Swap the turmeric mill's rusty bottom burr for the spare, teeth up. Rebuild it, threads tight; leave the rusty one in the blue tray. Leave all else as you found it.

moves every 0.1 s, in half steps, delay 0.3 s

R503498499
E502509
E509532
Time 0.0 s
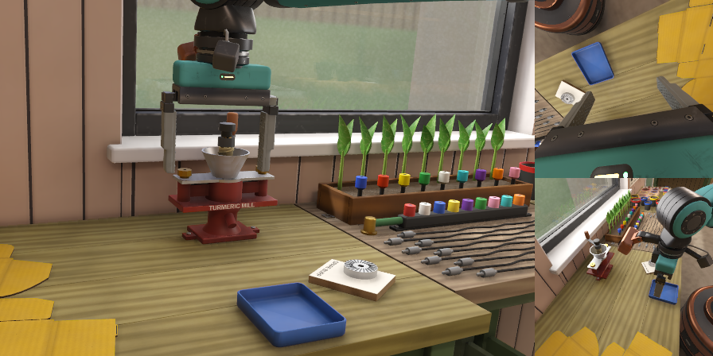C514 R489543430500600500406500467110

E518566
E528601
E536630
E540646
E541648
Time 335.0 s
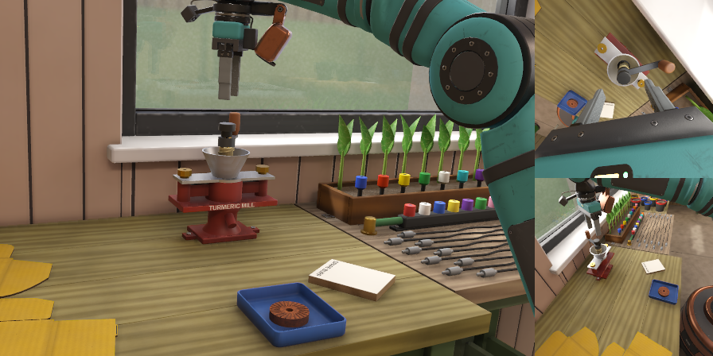C514 R487526520500600500513500599070

hold
hold
hold
R515506504500492500465
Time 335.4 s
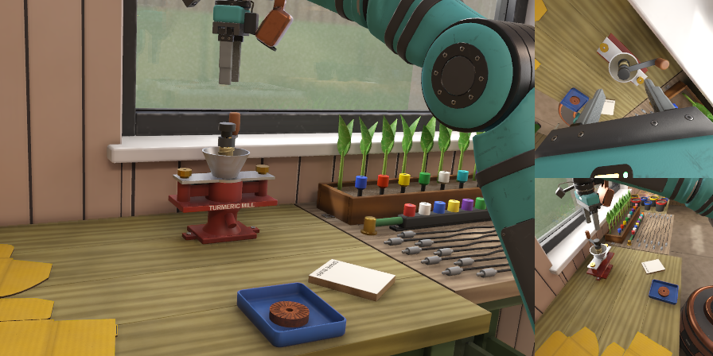C514 R487522520500600500513500599070

R528520512500484500500
R547550520500476500500
R559580528500474500500
R564606530500474500500
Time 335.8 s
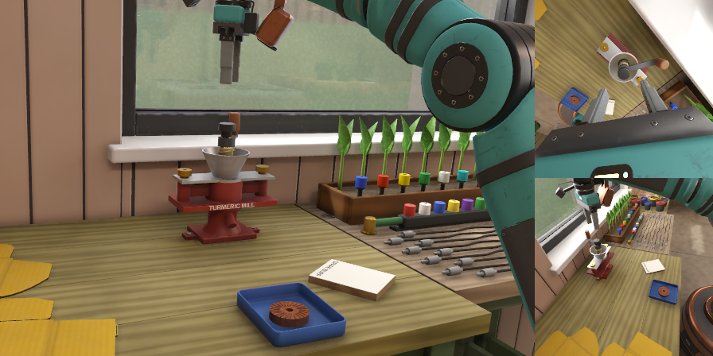C514 R488523521500600500510500599036

R563618528500474500500
R558624526500476500500
R553624524500476500500
R543616519500480500500
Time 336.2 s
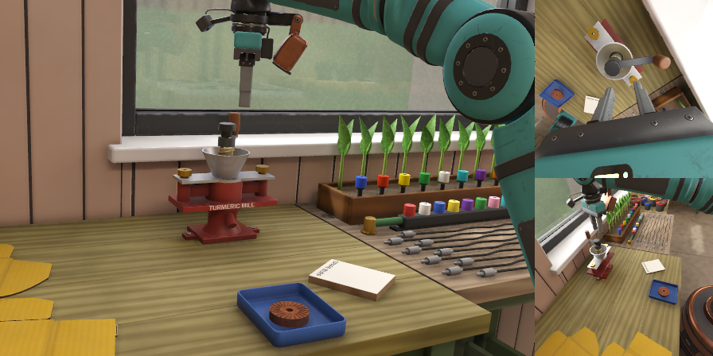C514 R497537526500600500496500600035

R533604514500484500500
R519582507500490500500
R510560502
R504534499
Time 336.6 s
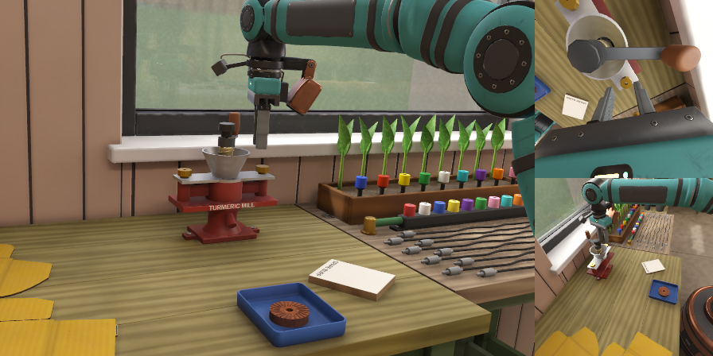C514 R504556529500600500484500599035

hold
hold
hold
hold
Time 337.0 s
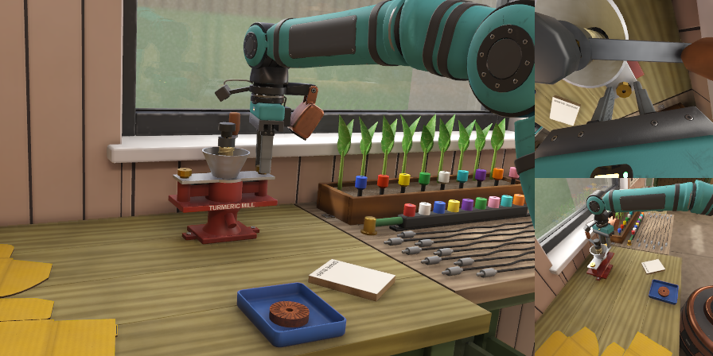C514 R505564529500600500482500598035

R502496498500500500465
hold
hold
hold
R502496498500518500500
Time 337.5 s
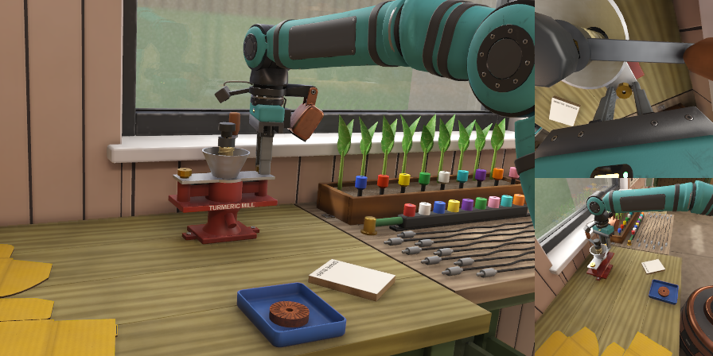C514 R505564530500600500482500598025

R502496498500552500500
R502498498500584500500
R502498498500606500500
R502498498500596500500
R502498500500564500500
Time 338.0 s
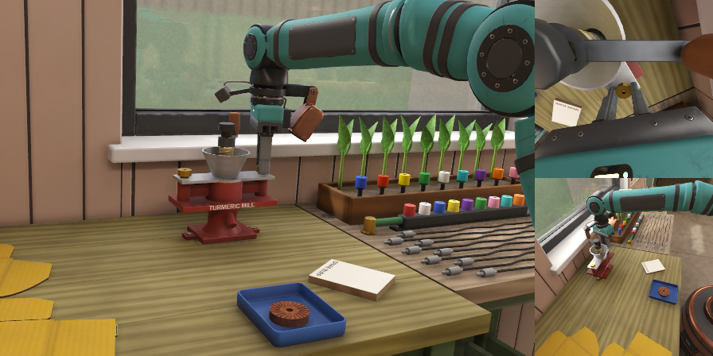C514 R505564529500600500495500600025

hold
hold
hold
hold
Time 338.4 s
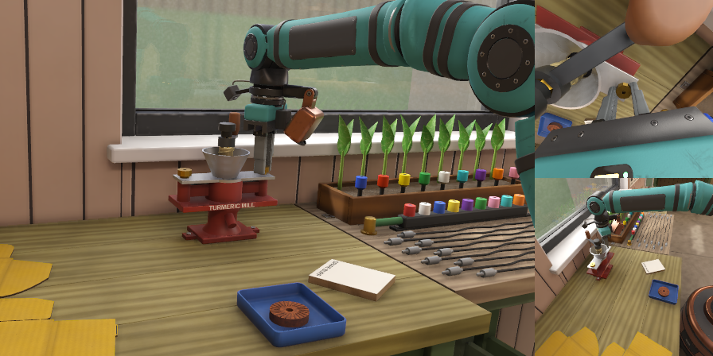C514 R505564529500600500541500591025

R502496499500500500511
hold
hold
hold
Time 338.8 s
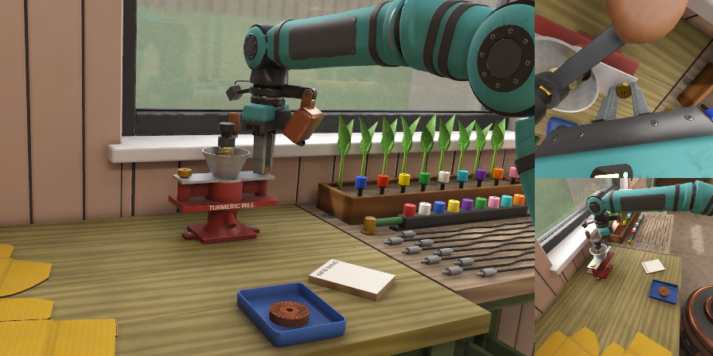C514 R505564529500600500543500590026

R502498499500494500500
R502498499500466500500
R502498499503432501500
R501498497503402501500
R501496497503394501500
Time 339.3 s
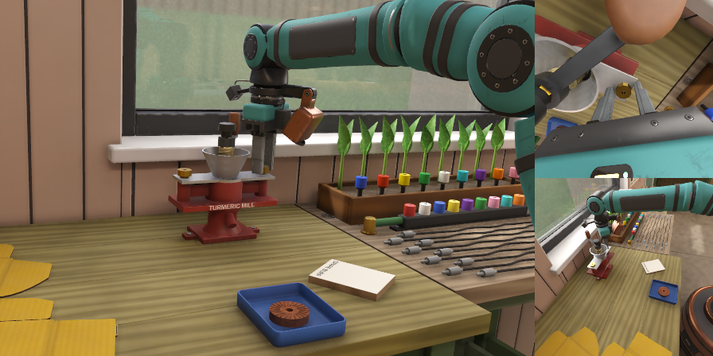C514 R505564530500600500542500591036

R502496498500420500500
R502498500500452500500
hold
R502498498
